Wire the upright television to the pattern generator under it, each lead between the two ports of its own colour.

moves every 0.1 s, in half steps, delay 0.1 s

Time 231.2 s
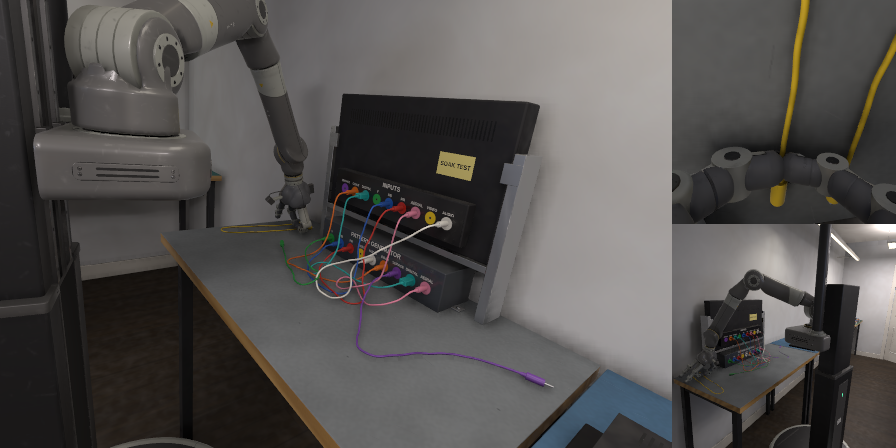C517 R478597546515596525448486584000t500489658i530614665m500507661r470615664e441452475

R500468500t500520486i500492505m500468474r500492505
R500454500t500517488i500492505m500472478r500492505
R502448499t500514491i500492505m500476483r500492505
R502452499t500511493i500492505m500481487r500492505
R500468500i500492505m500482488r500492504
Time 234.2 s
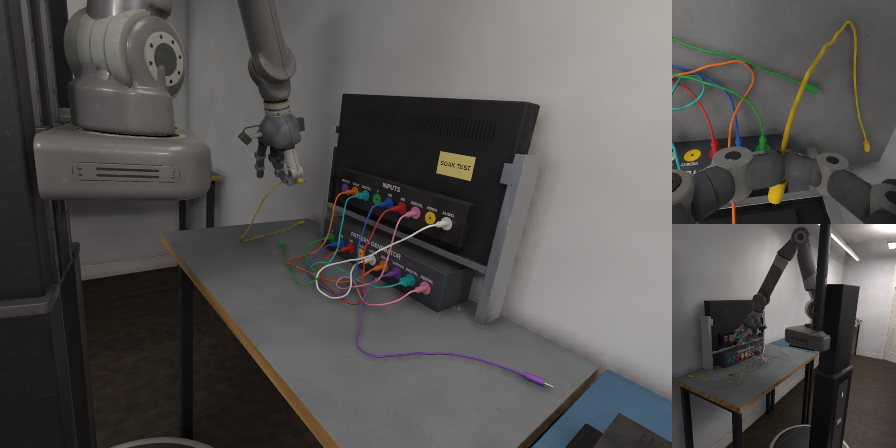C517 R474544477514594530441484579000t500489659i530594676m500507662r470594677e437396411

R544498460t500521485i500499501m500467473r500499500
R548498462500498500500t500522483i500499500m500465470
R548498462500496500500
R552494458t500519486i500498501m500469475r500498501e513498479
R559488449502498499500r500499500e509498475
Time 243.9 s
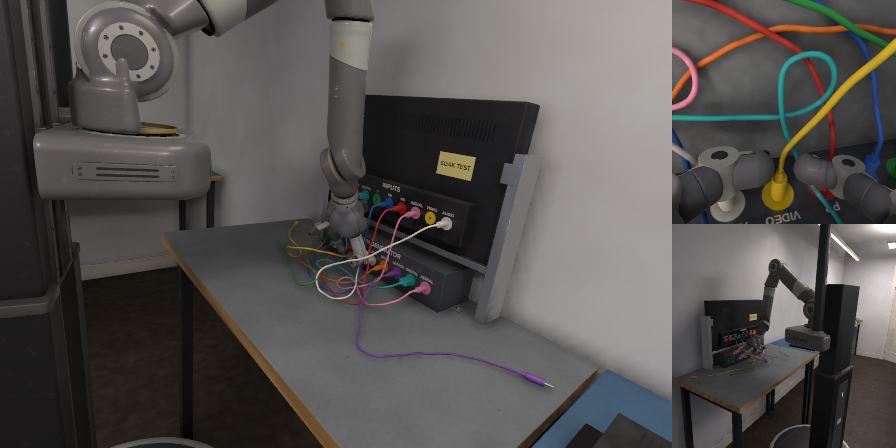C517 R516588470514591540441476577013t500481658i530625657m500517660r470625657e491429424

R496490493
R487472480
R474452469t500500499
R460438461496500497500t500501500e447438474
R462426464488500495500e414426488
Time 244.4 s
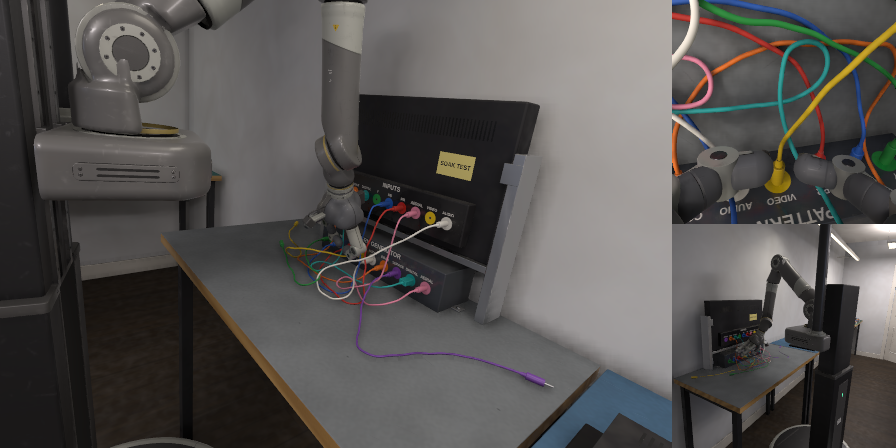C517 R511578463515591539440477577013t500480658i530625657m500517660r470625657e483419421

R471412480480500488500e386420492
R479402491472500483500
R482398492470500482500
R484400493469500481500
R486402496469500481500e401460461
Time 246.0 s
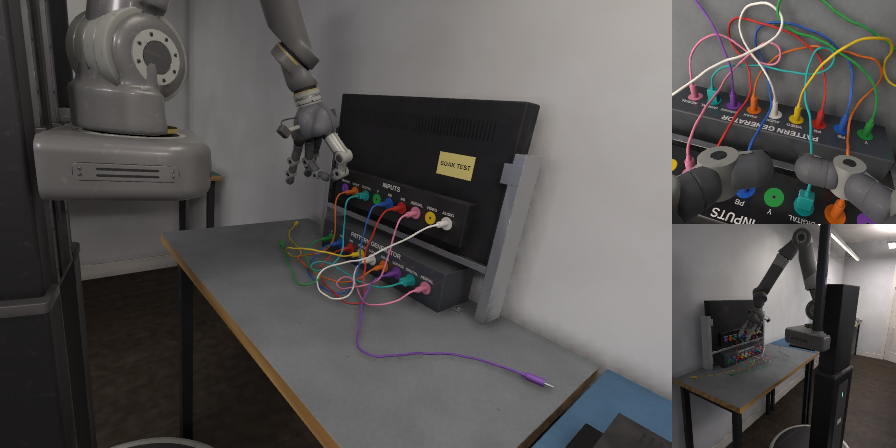C517 R498538465536593506433521571016t500479658i530625657m500519661r470625657e439396410

R440526570507466512500
R440528570507466512500
R446536564507466512500
R454548557505466513500
R463564548503468514500
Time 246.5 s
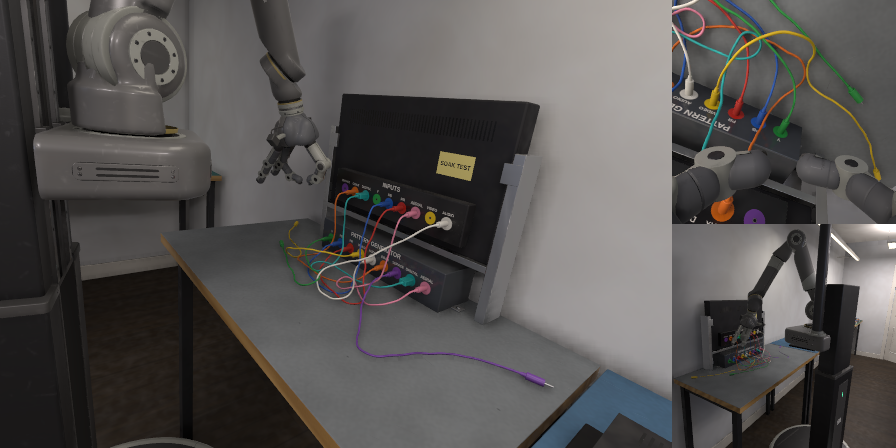C517 R482547483522596520412510547017t500478658i530625657m500519661r470625657e446400419

R469576540503468514500
R474586535503466514500
R478590530504466511500
R481590527504468511500
R482586526502470512500
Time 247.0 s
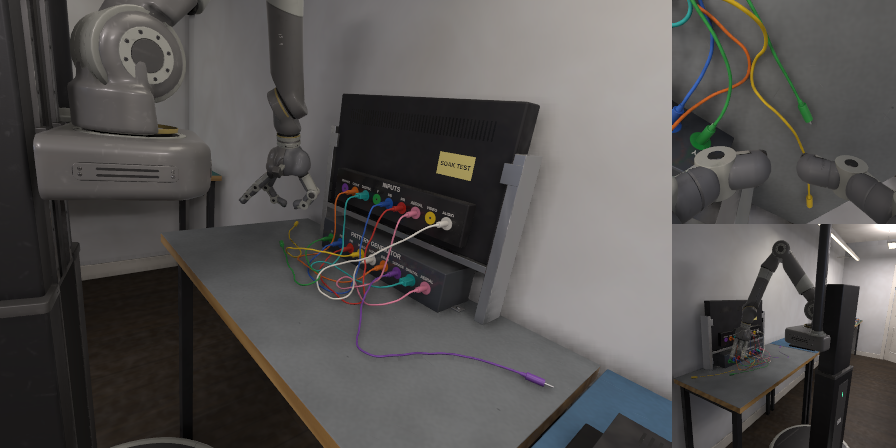C517 R474567493505597525402499521017t500478658i530625657m500519661r470625657e462412432

R488568520501476511500
R492548514502484508500
R494524506502492503500
hold
hold
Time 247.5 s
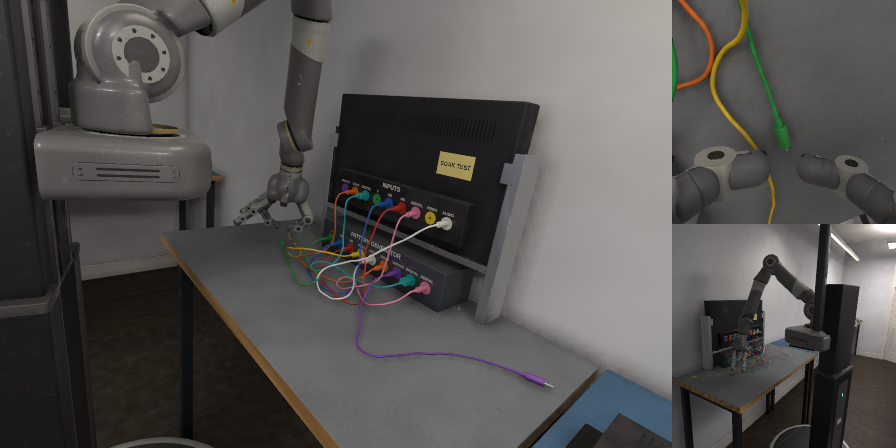C517 R470583498492596526400491502017t500478658i530625657m500519661r470625657e479427438

hold
hold
R503516496501506502500
R503532494501512506500
R504542491499516507500
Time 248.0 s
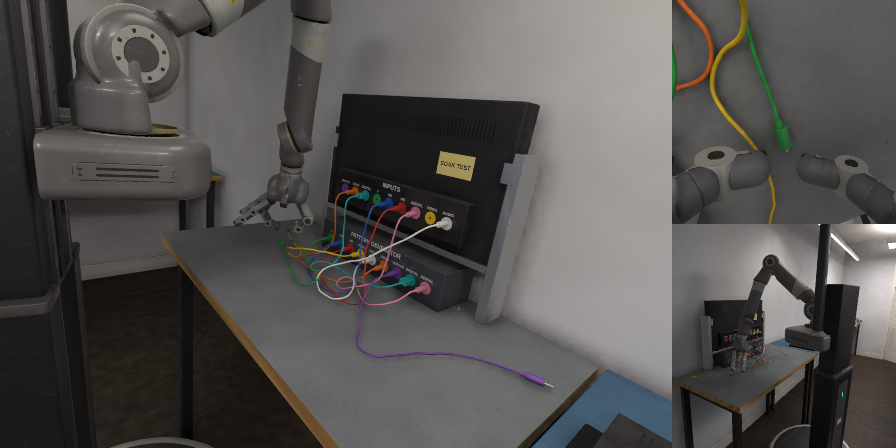C517 R470585497492596526401490505017t500478658i530625657m500519661r470625657e480429440

R506544490499518507500
R499538494
R501532497
R500524500
R500514500
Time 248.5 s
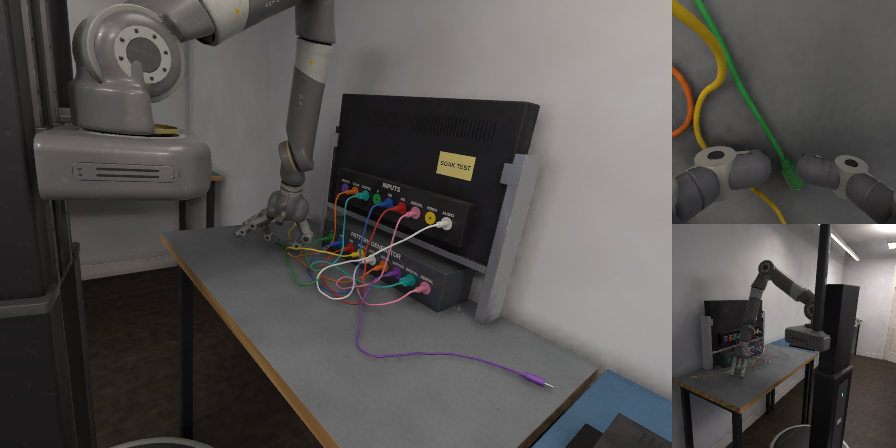C517 R471595496490596527402486514017t500478658i530625657m500519661r470625657e482436445

R499506498500502500500
R499504498
R499504498500500500500
hold
Rt500504501m500495500
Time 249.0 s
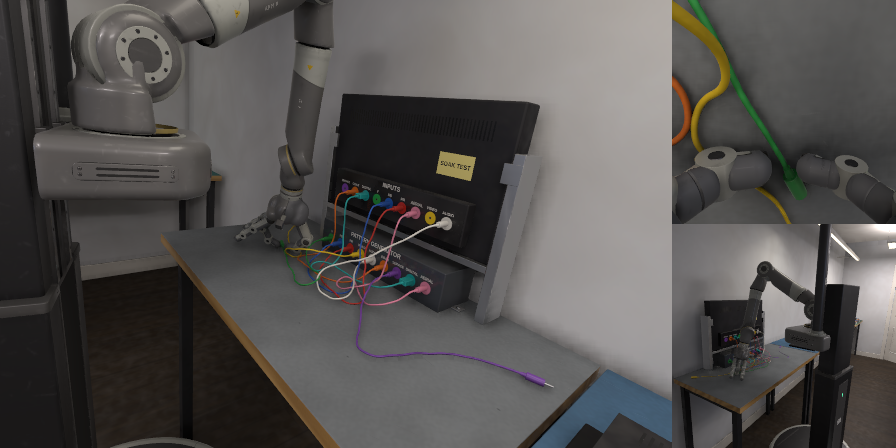C517 R471597496491596527402486514017t500479657i530625657m500519661r470625657e481437447

hold
Rt500504501m500494500
Rt500504500m500494499
Rm500494499
Rt500503500m500495499
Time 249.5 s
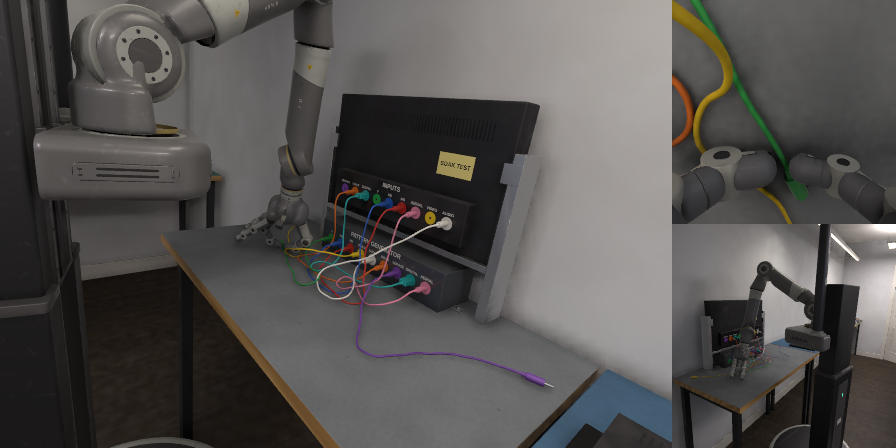C517 R471597496491596527402487514005t500483658i530625657m500512660r470625657e481437447

Rt500503500m500495500
Rt500504500m500496500
Rm500495500
Rt500504500m500495500
Rt500505500
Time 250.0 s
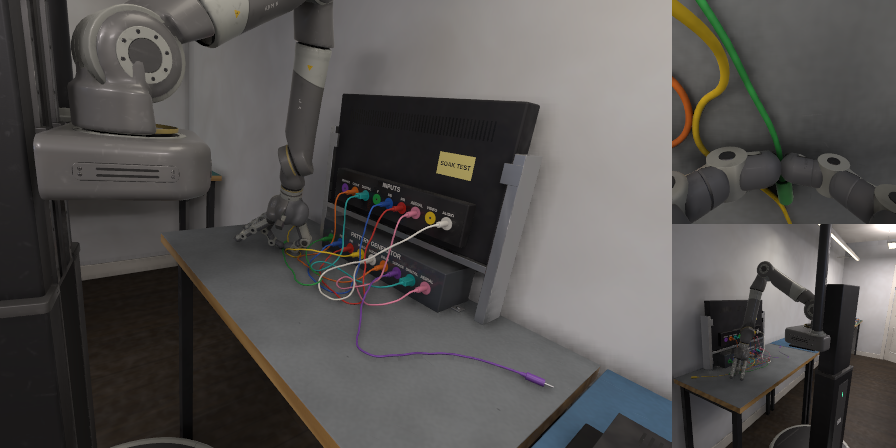C517 R471597496491596527402487514000t500486658i530625657m500507660r470625657e481437447

Rt500504498i500499501m500493496r500499500
Rt500513492i500494505m500479485r500496503
Rt500520486i500493506m500469474r500493506
Rt500522484i500493506m500466471r500492506
Ri500492506r500492506
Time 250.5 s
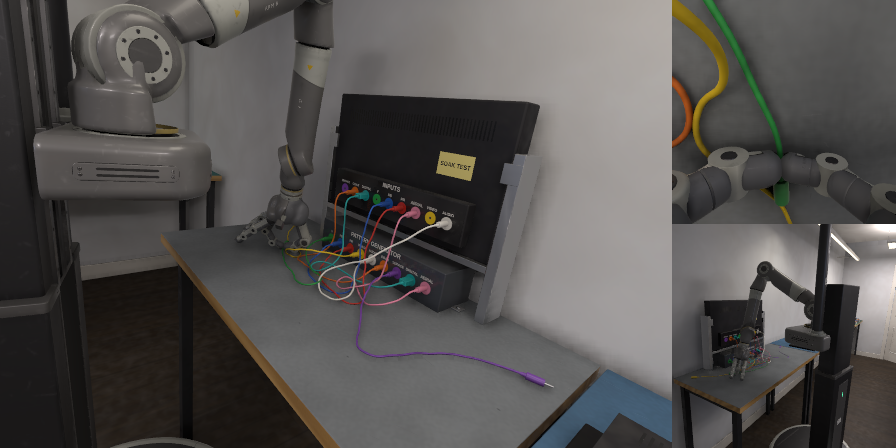C517 R471597496491596527402487514000t500487658i530620661m500506661r470621660e481437447

Ri500492506r500492506
Ri500492506r500492505
Ri500492505r500492505
Ri500492505r500492505
R498500501r500492505
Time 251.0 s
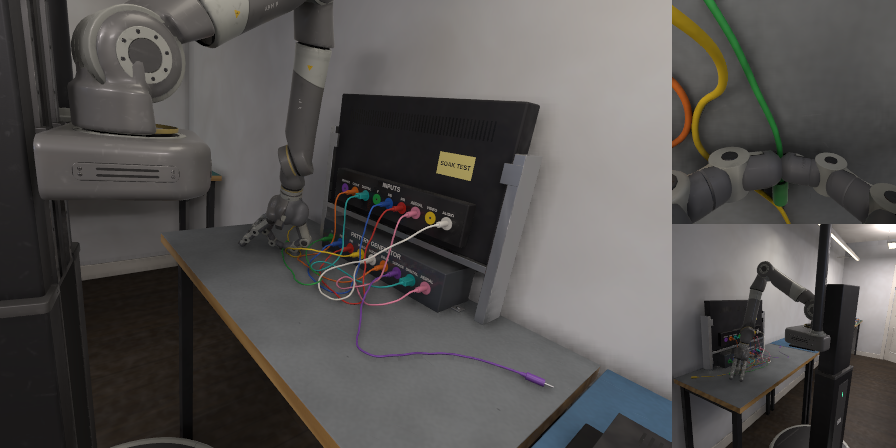C517 R471597496491596527402486514000t500487658i530608670m500506661r470607670e481437447

R497490499i500493504r500492505
R499476498r500493504
R498460497t500521486i500495503m500468473
R494450494t500518488i500495503m500472478r500496502
R495452496t500515491i500493503m500476483r500494502
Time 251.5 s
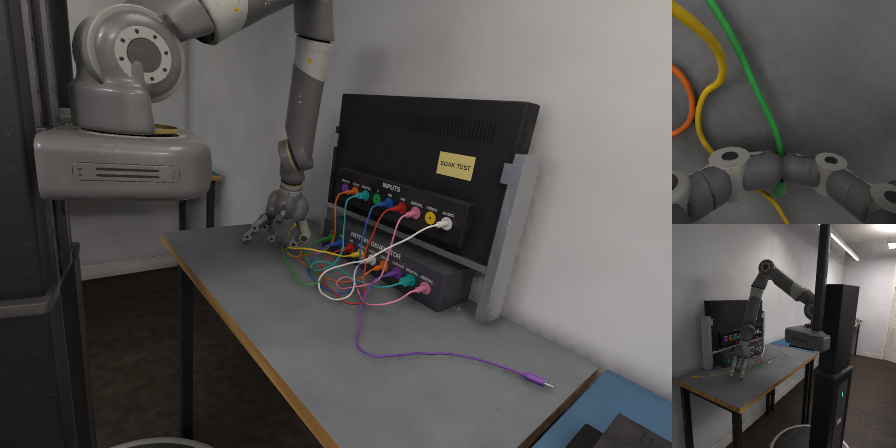C517 R471591496491596527402486514000t500488658i530600674m500506661r470597676e480430441

R497460499t500512493i500496502m500480487r500496502
R497476499i500499500r500497501
R500492500t500512493i500499500m500481487
Ri500500499r500500499
Ri500499500
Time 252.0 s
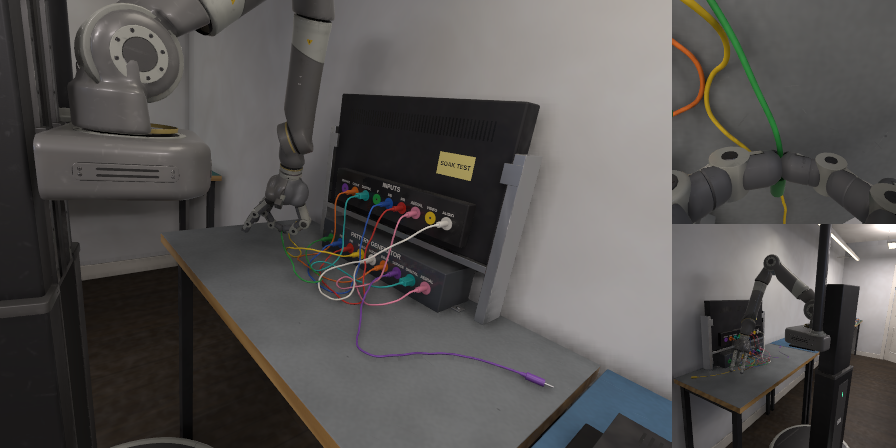C517 R470583495491596527402486514000t500487659i530595677m500506662r470592678e480426437

Rr500502499
R502496499
R506476494500504500500
R512452489502508499500
R520426482503510501500
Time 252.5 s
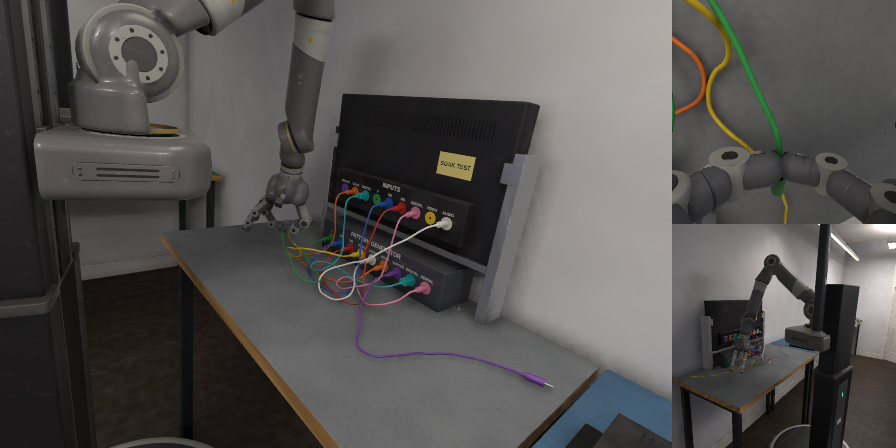C517 R471580495491596528402486516000t500487659i530594677m500506662r470594676e479423432

R525412479503514501500
R530408476503516501500t500514491m500478484
R532410475503518501500t500516489m500475481r500501500
R539418467504524500500t500518488m500472478
R547432458507528501500t500520486m500469475
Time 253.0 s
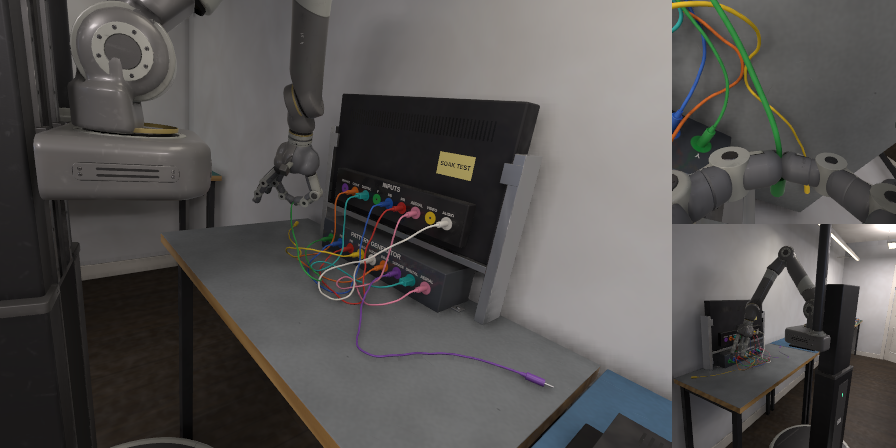C517 R478558489495595531405486528000t500487659i530594677m500506662r470594676e477411412

R553456450507532501500t500522484m500467471
R556478448506534499500m500465470r500499500
R556490453506534499500
R554494454506534499500
R561490453505534497500
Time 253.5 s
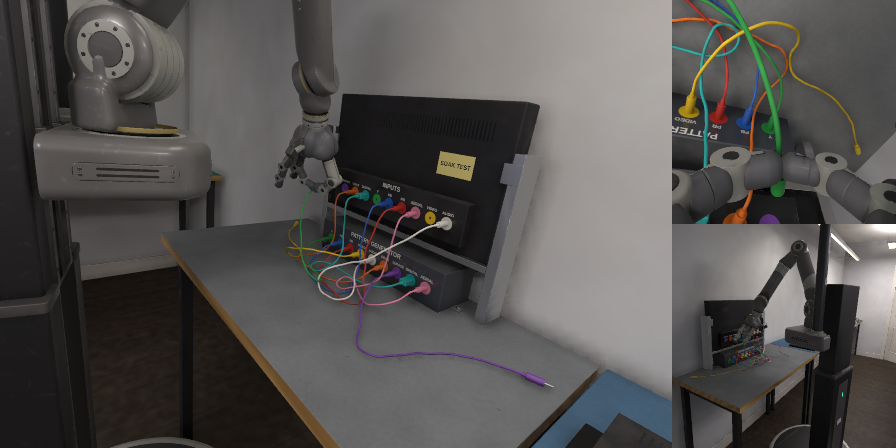C517 R492547476507593537418484555000t500488658i530594677m500506662r470594677e469403396

R564488458505532497500t500522483
R565492469505530497500
R562504480503526496500
R545520495501516497500
R525530509
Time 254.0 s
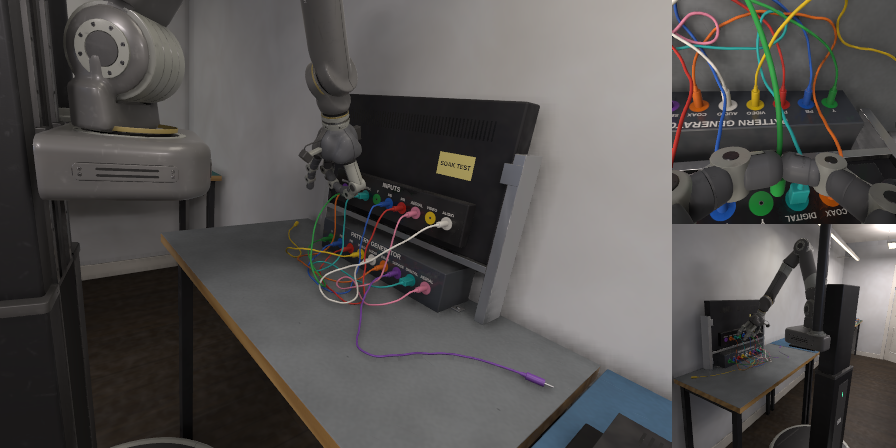C517 R511546466520591537438482576000t500488658i530594677m500506662r470594676e467402395

R511522508
R504508503
Rt500521485m500467472
Rt500518487i500496501m500471477r500496501
Rt500515490i500493503m500475482r500492503
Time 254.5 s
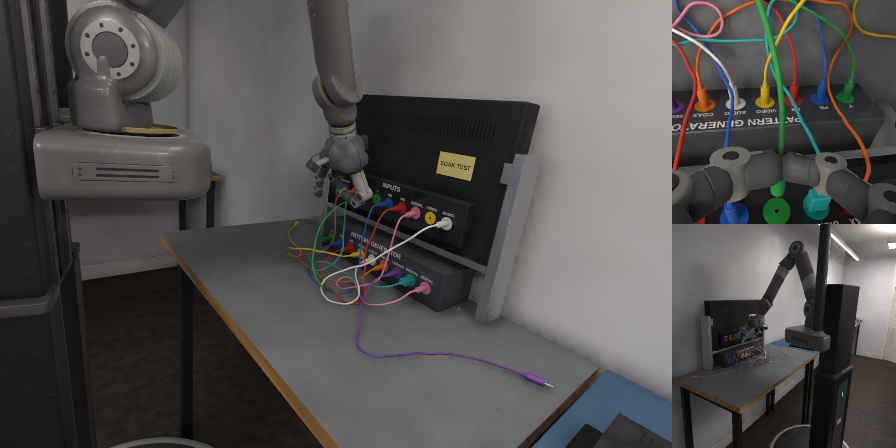C517 R513550468521591537439483577000t500488659i530594677m500506662r470594676e469404399

Rt500512492i500494502m500480486r500494502
Rt500512493i500499500m500481487r500500501
R500498500i500503499r500504499
R509498509502498499500i500505498r500505498
R520496516503496496500t500512492m500480486
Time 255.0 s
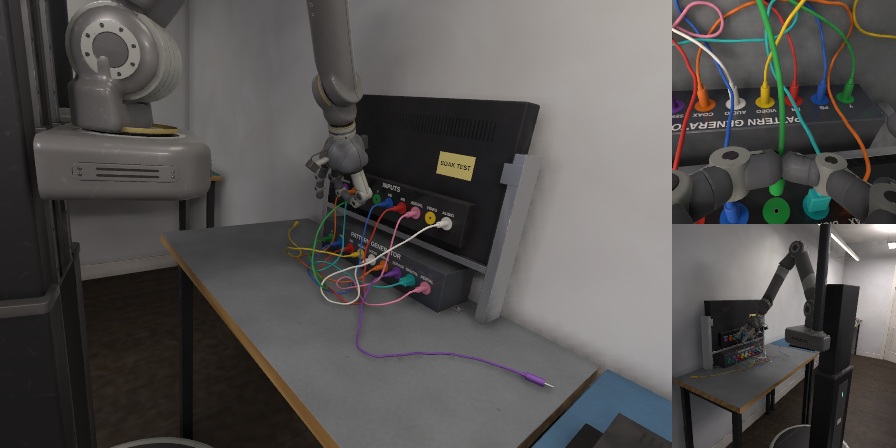C517 R513550468521591537439483577000t500487659i530589678m500506662r470590678e469404399

R527498519i500503499
R529500523r500502499
R521502518
R516502512502500499500
R511502508
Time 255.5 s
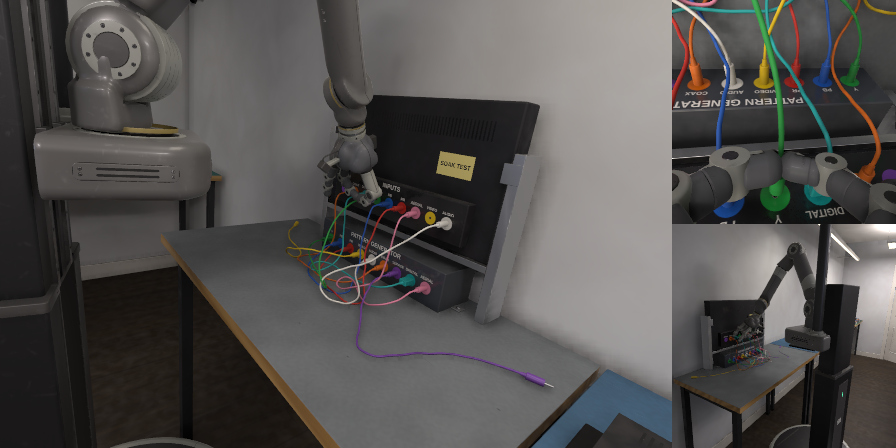C517 R520550473522590538437483576000t500487659i530594677m500506662r470594676e474406400

R508500507
R509498509501500497500
R512498509503500496500t500514490m500477483
Rt500516489m500474480
Rt500518487m500471477
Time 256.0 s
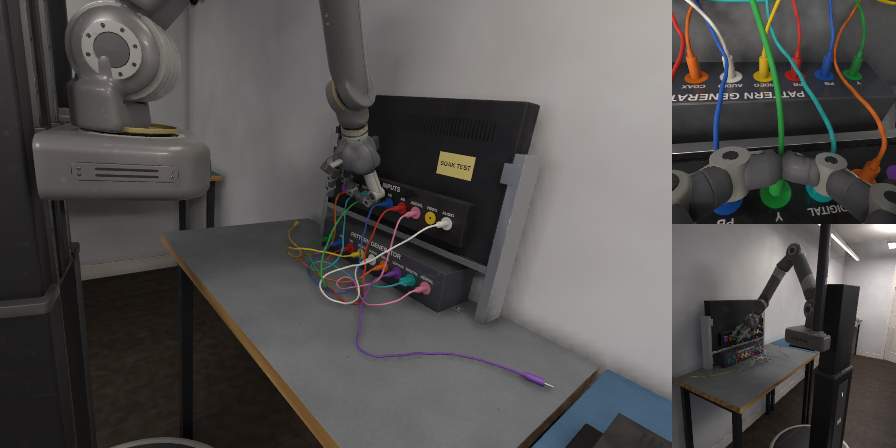C517 R521550474523589539437483576000t500487659i530594677m500506662r470594676e474407401

Rt500520486m500469474
Rt500522484m500466471
Rt500523483m500465469
R513498511504500495500
R518498515509500491500
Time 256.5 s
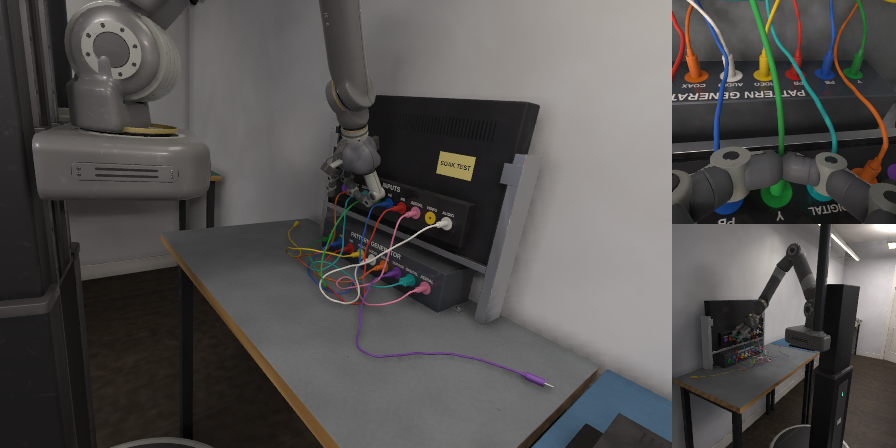C517 R522550474523589539437483576000t500488659i530594677m500506662r470594676e474407401

R521496518
R521498518
R520496516501498497500
hold
hold
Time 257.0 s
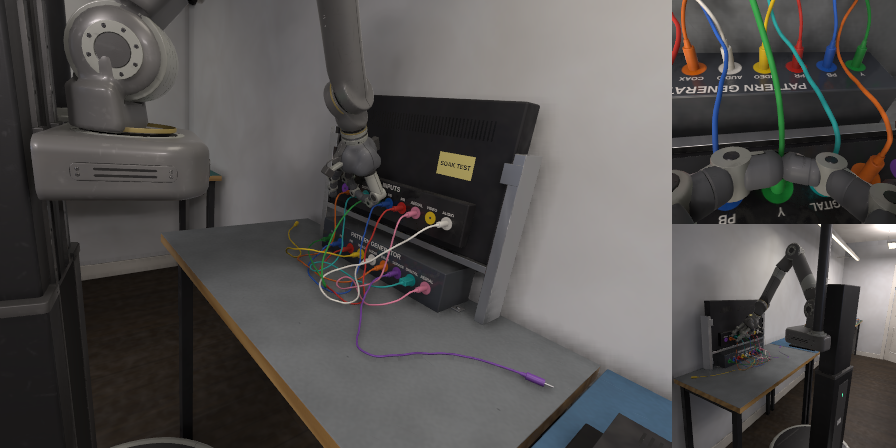C517 R523550475526587542437483575000t500488658i530594677m500506662r470594676e474407403

R512496509
R505496504
R498498501
R495498498
R496498497
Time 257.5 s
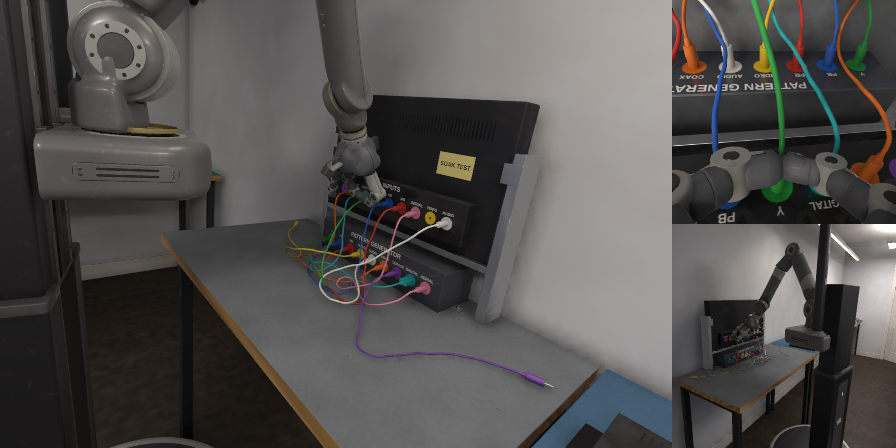C517 R523550475527587542436483575000t500488659i530594677m500506662r470594676e473406403

R496498497t500521484m500466471
hold
Rt500522483m500465469
Ri500501500
Rt500516488i500508496m500474479r500508496
Rt500503495i500518490m500494491r500517491
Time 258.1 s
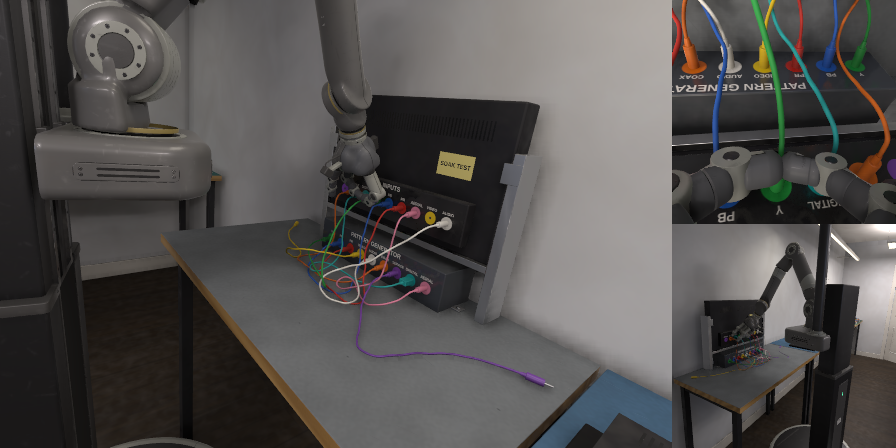C517 R522550475526587543436483575000t500488659i530596676m500506662r470596676e473406403

Rt500494499i500527482m500509497r500525485
Rt500493499i500522484m500511498r500517489
Rt500493500i500514489m500512500r500514489
Rm500506501r500508493
Rm500501501
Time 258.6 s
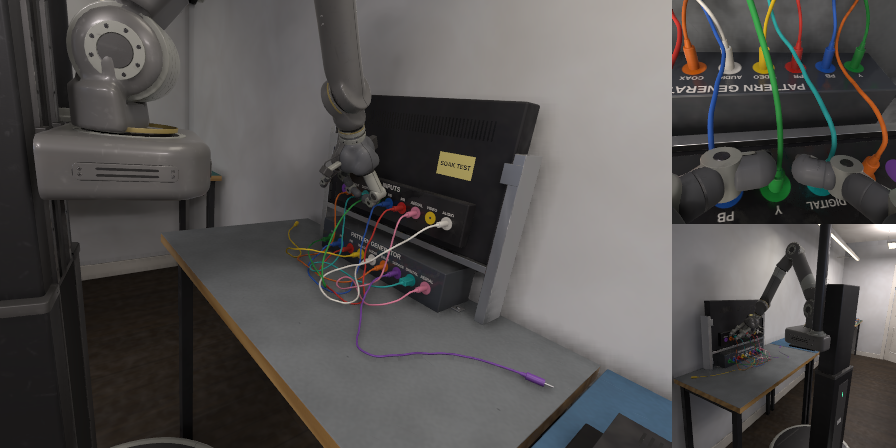C517 R522550475526587543436483575012t500482657i530624658m500517659r470621660e472406403

Rt500498501
hold
R498496497
R491484487
R479470475t500496501m500503500
R472464470t500497500
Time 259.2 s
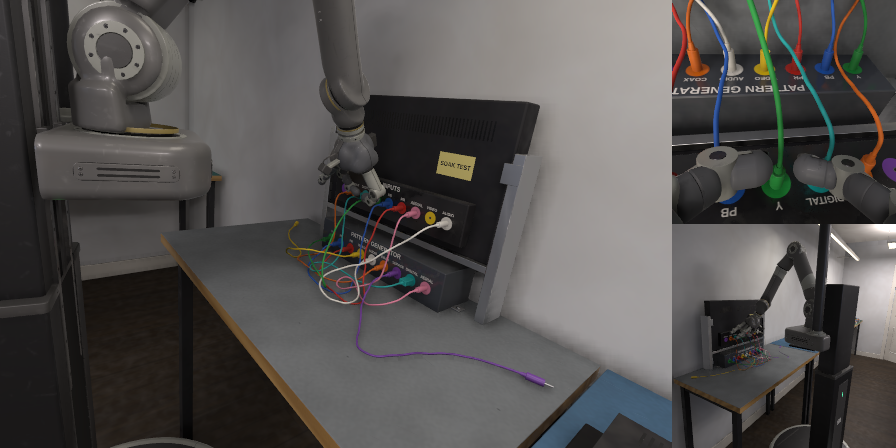C517 R520546472527587542436483575015t500479658i530625656m500517660r470624657e469404399

R466466468t500498500m500503500
R462472468
R445482475497496504500
R426496486496494505500
R436506508496494505500
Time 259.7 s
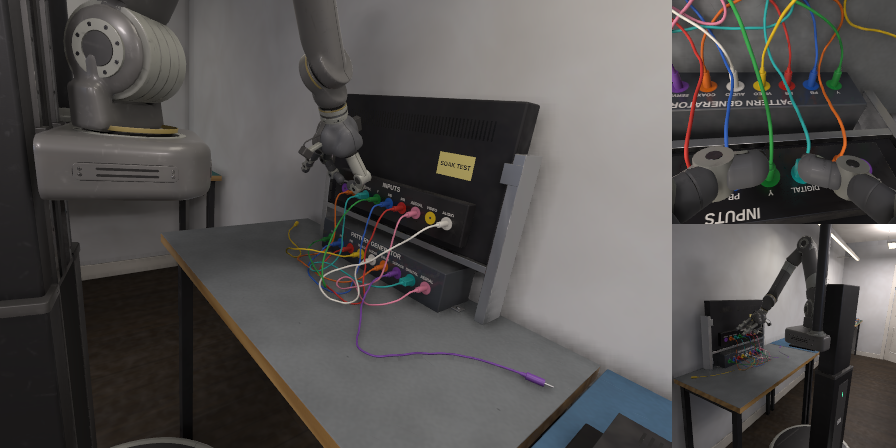C517 R506540464525588542435483574019t500477658i530625656m500520660r470624657e457398390

R456510529
R471510539497496502500
R471510539497496502500
R469510540499498503500
R469510540499498503500
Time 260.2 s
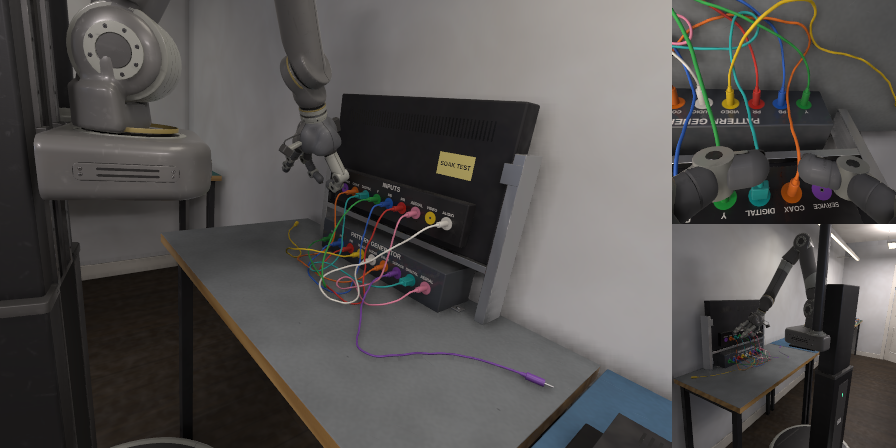C517 R496543473522589540433484572020t500477658i530625656m500520660r470624657e454397399

R469510540497496502500
R469512540497496502500
R472516545497496502500
R475520550497496502500
R478522556499496503500
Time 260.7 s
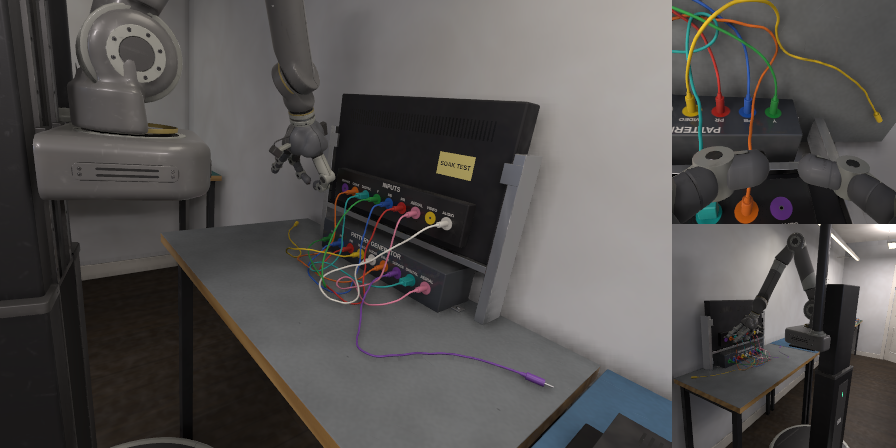C517 R488547485518591538430484570020t500477658i530625656m500520660r470624657e452399411

R479528564497496504500
R479538578495494503500
R480546589495494503500
R483548589495494503500
R484548587497494502500
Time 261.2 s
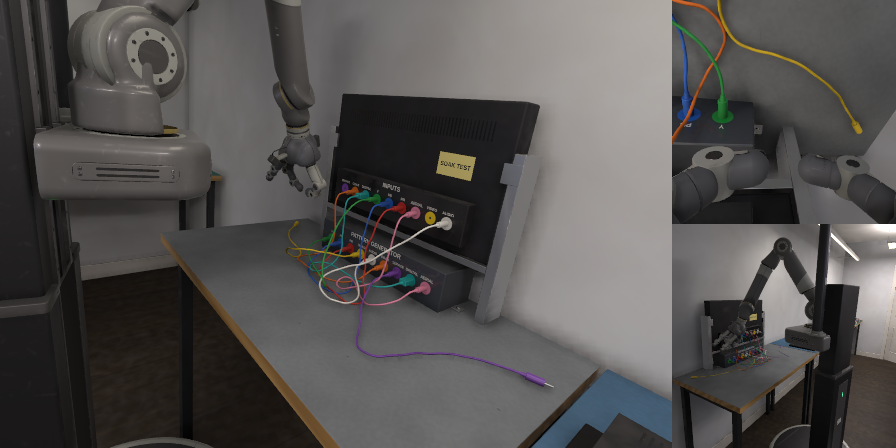C517 R482558508513593534427485567020t500477658i530625656m500520660r470624657e455410435

R484546587497492504500
R483546589497492504500
R485548588497494502500
R483548589495494503500
R483546589496494505500
